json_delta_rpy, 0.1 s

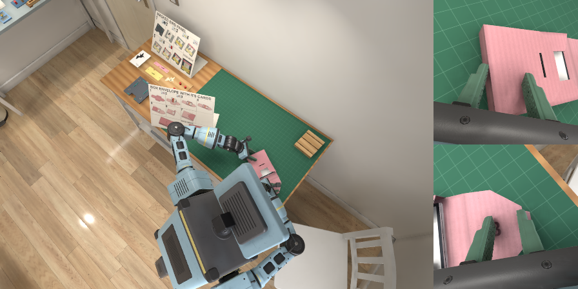R 502 113 837, 60 0 -80, 0 -100 0, 30. L 483 340 854, 59 -40 -71, -33 -91 24, 46. Base. Camera 113 -145 2399, 12 39 -91, 91 -42 -6

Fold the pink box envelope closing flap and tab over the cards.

{"right": {"position": {"x": -0.2, "y": -3.0, "z": 3.3}}, "left": {"grip": 0.40}}
